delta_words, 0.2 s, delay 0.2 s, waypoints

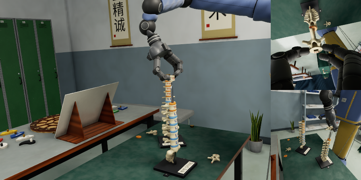R 158 157 1102, 37 89 -27, 77 -13 63, 29, tips 0 -28 159, 15 26 160, -15 19 158. Base. Camera 596, -1 18 98, 100 7 0

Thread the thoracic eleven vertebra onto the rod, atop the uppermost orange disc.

R left 1 down 12 tipaway 0 close 14t500505498i500494498m500500500 B500500500
